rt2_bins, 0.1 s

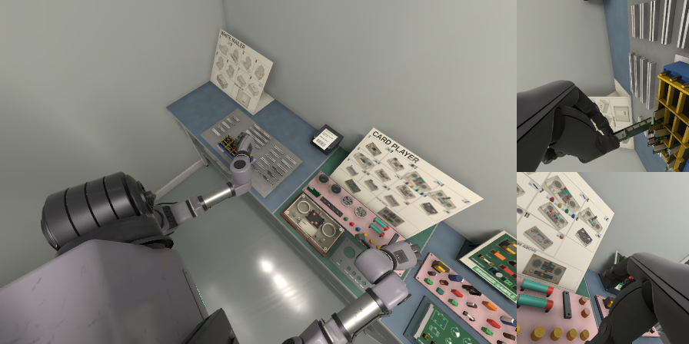R 619 -190 138, 34 -19 -92, 88 -27 38, 96, tips 15 -12 123, 26 105 124, 5 106 125, -16 106 122, -40 102 103. L 382 507 168, -10 90 -42, -99 -11 1, 0, tips 22 -38 125, 21 -52 124, 5 -36 73, -11 -33 67, -26 -32 63. Base. Camera 193 51 869, 23 36 -90, 84 -55 0

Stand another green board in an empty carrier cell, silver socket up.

0 128 128 128 128 128 128 0 128 128 128 128 128 128 128 128 128 128 128 128 128 128 128 128 128 128 128 128 128 255 128 128 128 128 128 128 128 128 128 128 128 128 128 128 128 128 128 128
